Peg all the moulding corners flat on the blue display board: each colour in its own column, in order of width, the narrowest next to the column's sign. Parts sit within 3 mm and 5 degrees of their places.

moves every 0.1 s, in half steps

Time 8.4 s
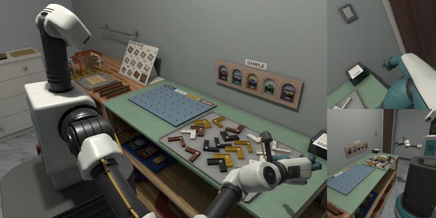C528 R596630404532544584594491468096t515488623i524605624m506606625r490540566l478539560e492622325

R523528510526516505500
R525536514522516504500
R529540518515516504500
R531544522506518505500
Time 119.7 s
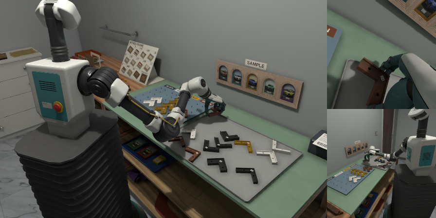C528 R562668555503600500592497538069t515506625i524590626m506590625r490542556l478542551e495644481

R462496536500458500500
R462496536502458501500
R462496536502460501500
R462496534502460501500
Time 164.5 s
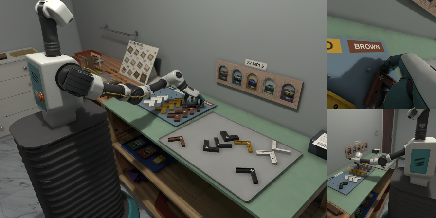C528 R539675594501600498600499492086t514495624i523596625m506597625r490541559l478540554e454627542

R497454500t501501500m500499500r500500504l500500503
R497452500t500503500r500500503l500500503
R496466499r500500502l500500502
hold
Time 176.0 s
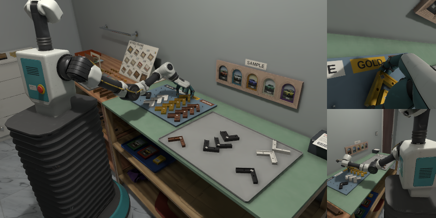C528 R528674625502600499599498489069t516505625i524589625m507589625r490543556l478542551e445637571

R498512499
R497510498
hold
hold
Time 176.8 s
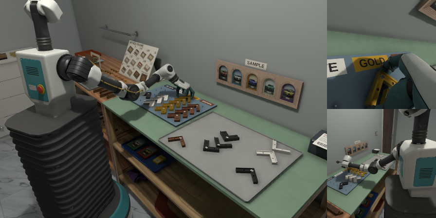C528 R528677625502600500599498489069t515505625i524589625m507589625r490543556l478542551e445638571

R496512499
hold
hold
R497506498t501528497i499485499m500486498
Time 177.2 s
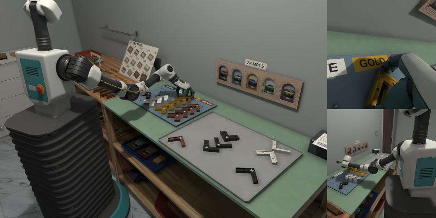C528 R528677625502600500599498489069t515505624i524589625m507589625r490543556l478542551e445637571

R497500498t500510500i499495500m500495500
R497498498t500499500i500501500m500501500
Rt500497500i500503500m500503500
R496496499t500496500i500505500m500505500
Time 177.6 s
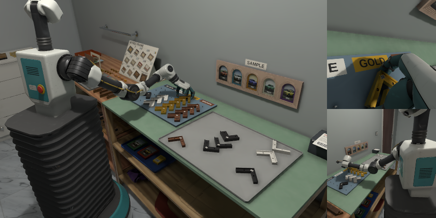C528 R528677625502600499599498489074t515502624i524591625m507591625r490543556l478542551e445638571

R496492499t500493500i500508500m500507500r500498503l501498502
R496480499i500504500m499504500r500497504l501497503
R497466498t500498500r500500505l500499504
R498454499t500501500r500499504l500499503
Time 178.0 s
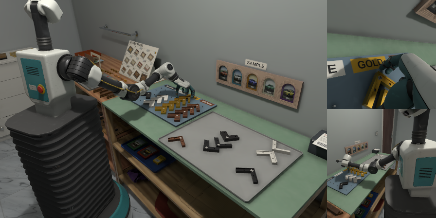C528 R528673625502600499599498489085t515496624i524596625m506596625r490541561l478540555e445637571

R498452499t500502500r500500502
R498466499r500500502l500500502
Rr500500502l500500502
Rr500499503
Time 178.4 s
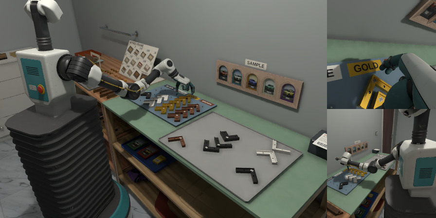C528 R528668625502600499599498489083t515498624i524596625m506596625r490541564l478539557e446636571

Rr500500502l501500502
Rr500500502
hold
R498494496l500500501
R505494476500508500500
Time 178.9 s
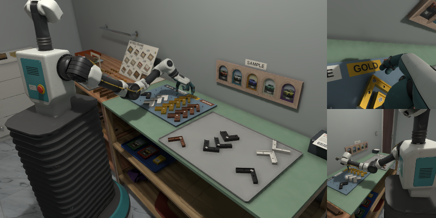C528 R528668624502600499599498489083t515498624i524596625m506596625r490540566l479539559e446636571

R516496449500516500500
R528498421500528500500
R533498402500534500500
R536496391498538499500
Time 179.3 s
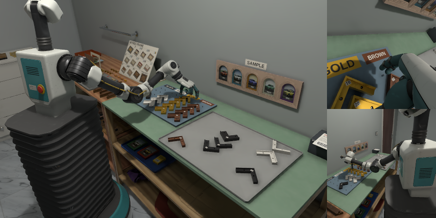C528 R535668608502600499595498469083t515498624i524596625m506596625r490540566l479539560e450639564

R532496389500538500500
R531494388500540500500
R528496388500538500500
R525496388498538499500
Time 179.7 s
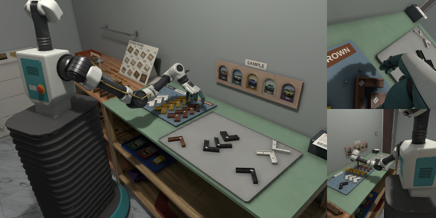C528 R541668585502600499583498445083t515498624i524596625m506596625r490540566l479539560e457640551

R525496385497538500500
R520494385499538502500
R518494385500540500500
R515494385500540500500
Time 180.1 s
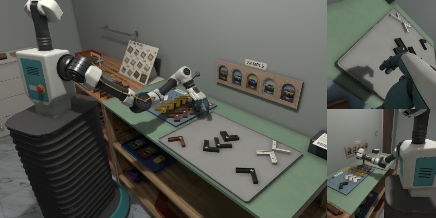C528 R546668562501600498565498424083t515498624i524596625m506596625r490540566l479539560e463638537

R511496387500540500500
R509496386500540500500
R506496391498540499500
R504494390497540500500
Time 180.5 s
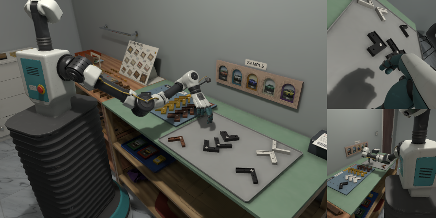C528 R548668539501600498541498409083t515498624i524596625m506596625r490540566l479539560e468634522

R502494396500540500500
R500494394500540500500
R498494398500540500500
R495496401500540500500
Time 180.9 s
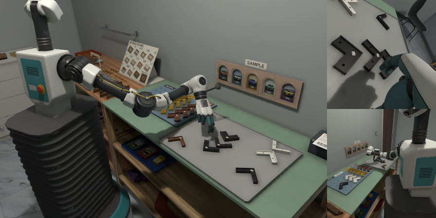C528 R549668518500600498513498401083t515498624i524596625m506596625r490540566l479539560e471626509

R493494404498540499500
R488494410497540500500
R486496413499540502500
R482502431500532500500
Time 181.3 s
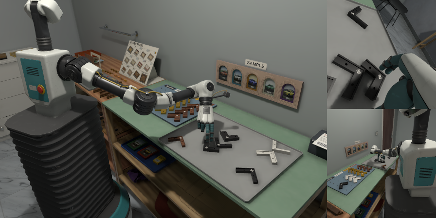C528 R547668500499600497486497401083t515498624i524596625m506596625r490540566l479539560e473618501

R485508448500524500500
R488508470500514500500
R493506490
R494502498
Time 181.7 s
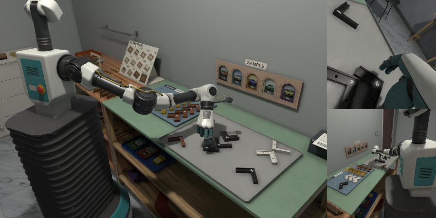C528 R546671495499600498477498403083t515498624i524596625m506596625r490540566l479539560e473616498

hold
R493496500
hold
hold
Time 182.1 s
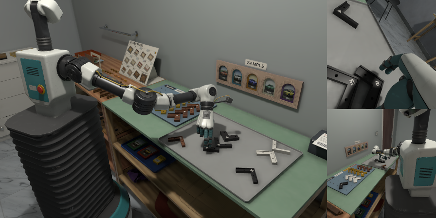C528 R546671495499600497477497403083t515498624i524596625m506596625r490540566l479539560e473616498

R488502499
R484508501498502499500
R484512501
R489512501500502500500
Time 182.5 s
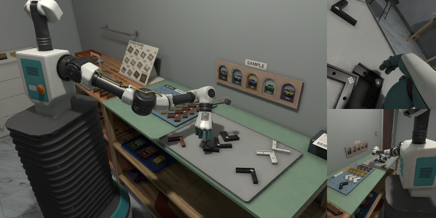C528 R544673495500600497477497403083t515498624i524596625m506596625r490540566l479539560e472617497

R493514500
R496514499
R496514499
R494512501t500505500i500495500m500495500
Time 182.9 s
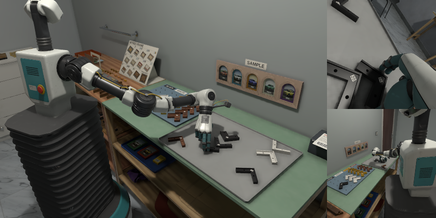C528 R544677495499600497476497403083t515498624i524596625m506596625r490540566l479539560e472620500

R493508500
R494502498t500505500i500495500m500495500
Rt500505500i500495500m500495500
Rt499500500i500495500m500495500
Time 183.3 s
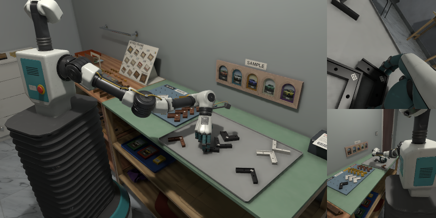C528 R544678495499600497476497403072t515503624i524590625m506590625r490540566l479539560e471621500

Rt500507500i500497500m500497500
Rt501522499i499492500m500492499r500500497l500500498
Rt502535496i499486500m500487498
R496496499t502537495i499483499m500484497r500500497l501500497
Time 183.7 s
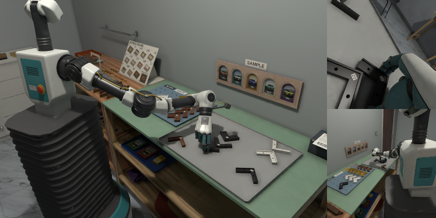C528 R544678495499600497476497403069t515505624i524589625m506589625r491540564l479539558e471621500

Rt502538494i499480499m500481497r500500497
Rl501501497
Rr500500497
Rt503538494l500500498
Rr499500497l500500498
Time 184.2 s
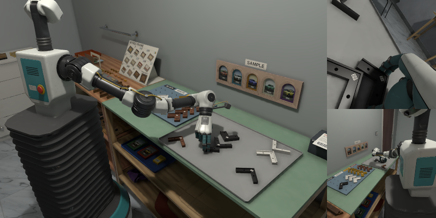C528 R544678495499600497476497403069t515505624i524589625m506589625r491540560l479540554e471621501

R493496500
hold
R494496501r500501498l500501498
hold
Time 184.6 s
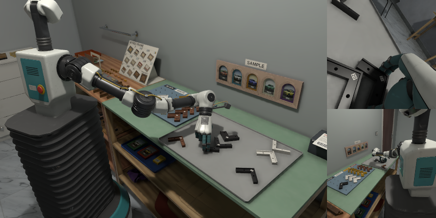C528 R544678495499600497476497403069t515505624i524589625m506589625r490541557l479541552e471621500

hold
Rt503538494r500502499l500501499
R493492500
R493484500
R494470498
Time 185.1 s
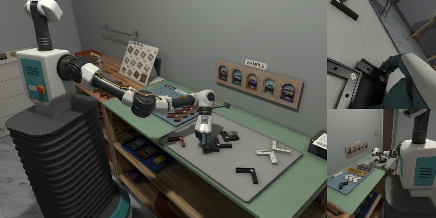C528 R544677495499600497476497403069t515505624i524589625m506589625r490543556l478542551e471620499

R497456498
R497454508500496500500
R496462522500488500500
R497474540500476500500
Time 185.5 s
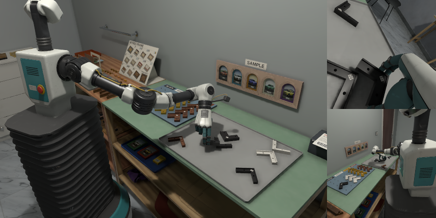C528 R544670498500600497481497402069t515505624i524589625m506589625r490543556l478542551e473615496

R497480556500466500500
R496488568500462500500
R492492570500462500500
R487496573500460500500
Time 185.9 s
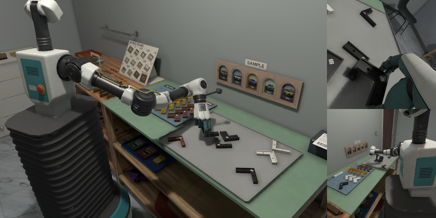C528 R544668512500600496508496400069t515505624i524589625m506589625r490543556l478542551e472617496

R484496571500460500500t504538494
R481496571502460501500
R480496568502460501500
R478496569502460501500
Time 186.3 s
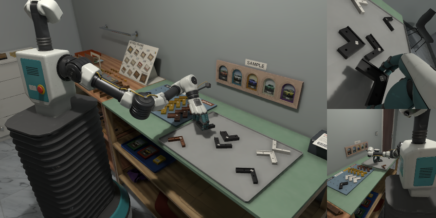C528 R541668527501600497536497407069t516505624i524589625m506589625r490543556l478542551e470622498

R477496566500460500500
R477496566500460500500
R476498565500460500500
R474498563501460498500
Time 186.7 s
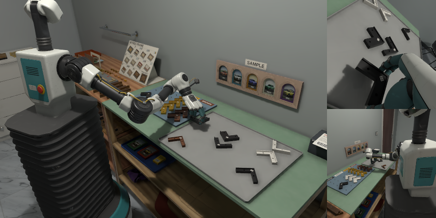C528 R536668540501600496561496421069t516505624i524589625m506589625r490543556l478542551e467629500

R474496563503460500500
R471496564502460501500
R471496564502462501500
R471498564501460498500
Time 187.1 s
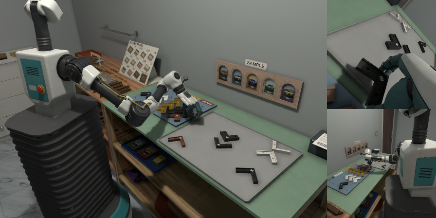C528 R531668553502600498580497441069t516505624i524589625m506589625r490543556l478542551e463635504

R470498562501460498500
R470496562500460500500
R470496562502460501500
R468496564502460501500
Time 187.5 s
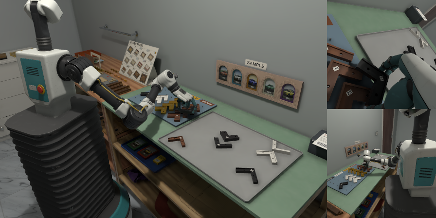C528 R525668566502600499594497466069t516505624i524589625m506589625r490543556l478542551e459642509

R467498563501460498500t501538494
R467496563501462498500
R465496562500462500500
R465496562502460501500
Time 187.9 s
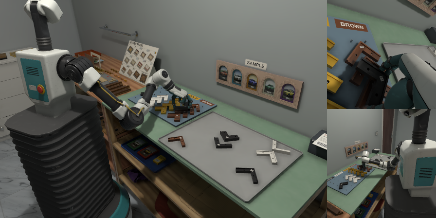C528 R519668579503600499600497493069t516505624i524589625m506589625r490543556l478542551e453649516

R464496563502460501500
R465496562501460498500
R464496563501460498500
R463496565500460500500
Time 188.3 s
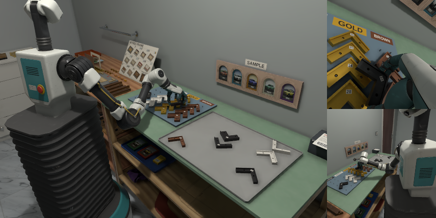C528 R512668592503600500598497522069t516505624i524589625m506589625r490543556l478542551e448653523

R463496565502460501500
R463496565502460501500
R463498562500460500500
R461498564500460500500
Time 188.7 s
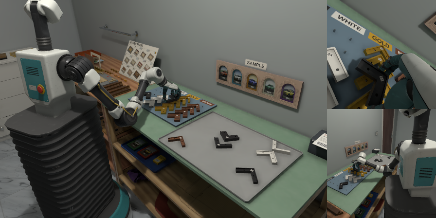C528 R505668606502600500587498548069t516505624i524589625m506589625r490543556l478542551e443656533

R460498562500462500500
R460496565503462500500
R458496564503460500500
R457496566502460501500
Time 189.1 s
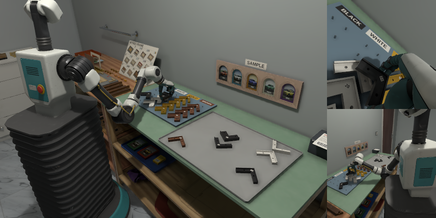C528 R497668619502600502571498571069t516505624i524589625m506589625r490543556l478542551e438657542

R458496564500460500500
R458496564500460500500
R456498564500460500500
R456496564501460498500
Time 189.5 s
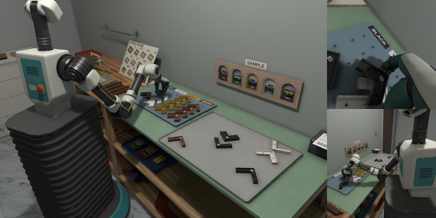C528 R489669633501600501548498588069t516505624i524589625m506589625r490543556l478542551e434656553

R456496564503460500500
R456496564502460501500
R454496563500460500500
R460500555500464500500
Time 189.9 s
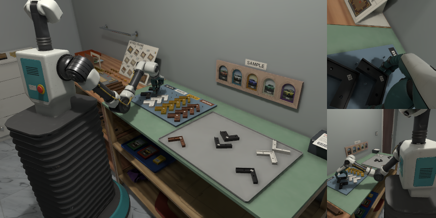C528 R480669646501600502521498598069t516505624i524589625m506589625r490543556l478542551e431652563

R466506544502472501500
R478510529503482500500
R487510513
R496504502500498500500
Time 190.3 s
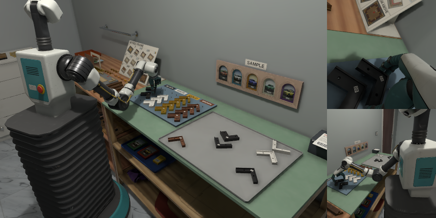C528 R477671651500600503510497599069t516505624i524589625m506589625r490543556l478542551e430650567

R498500499500500500500
hold
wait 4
R500496497
hold
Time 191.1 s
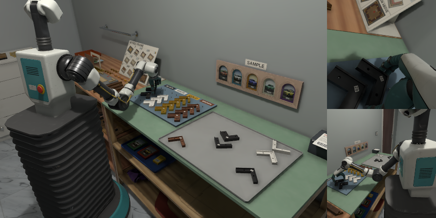C528 R477671651500600503510497599069t516505624i524589625m506589625r490543556l478542551e430650567

hold
hold
R502502501
R505508504500502500500
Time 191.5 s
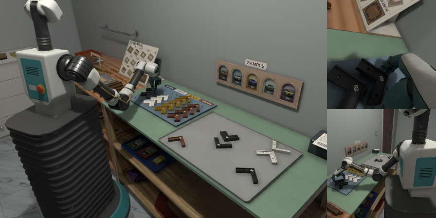C528 R477672651500600503511497599069t516505624i524589625m506589625r490543556l478542551e430650567

R503510502
R500510500
R498512499
R497514498
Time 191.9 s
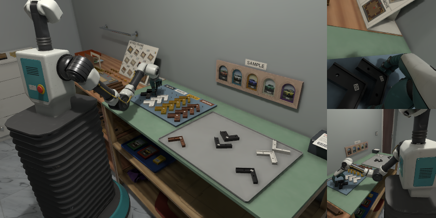C528 R478675652500600503511497599069t516505624i524589625m506589625r490543556l478542551e430650567

R497510498
hold
hold
R498510499
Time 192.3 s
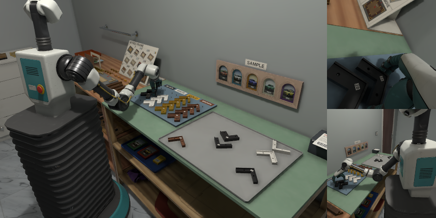C528 R478675651500600503511497599069t515505624i524589625m506589625r490543556l478542551e430650567

R497512500
R497516500
R498516499
hold
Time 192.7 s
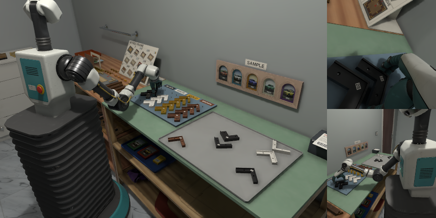C528 R478677652500600503511497599069t516505624i524588625m507588625r490543556l478542551e430650567

R497510498
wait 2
R497506498t501520499i499490500m499491499
R497500498t501500500i500500501m500499500
Rt500498500i500502500m500502500
R497500498t500496500i500504500m500504500
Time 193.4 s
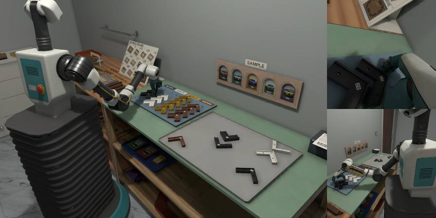C528 R478677652500600503511497599073t516502624i524590626m506590625r490543556l478542551e430650567

R497496498t500493500i500508500m500508500r500499502l500499501
R497492498t499493500i500505500m500506500r500497503l501498505
R497480498500500500500t499496500m500502500r500498506l500499504
R498468499t499501500r500499504l501498504
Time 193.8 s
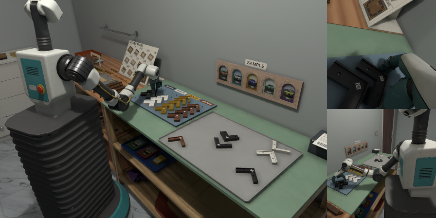C528 R478676651500600502511498599086t515495624i524596626m506596625r490540560l478540554e430650567

R497458500l501499504
R497456500t500502500r500500502l501499504
R497466500r500500502l500500503
Rr500500502
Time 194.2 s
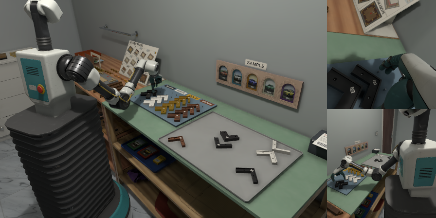C528 R478668652500600503511497599083t515497624i524596626m506596625r490540563l479539559e431649568

Rr500500502
Rr500500502
hold
B498498498
B493494491
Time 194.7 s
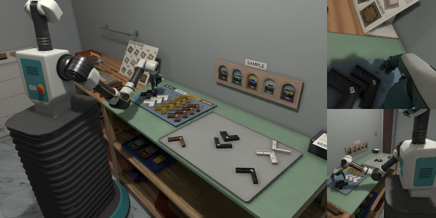C528 R478668651500600502511498599083t515498624i524596626m506596625r490540566l479539559e431649568

B486488481
B478481470
B471475461
B465471455
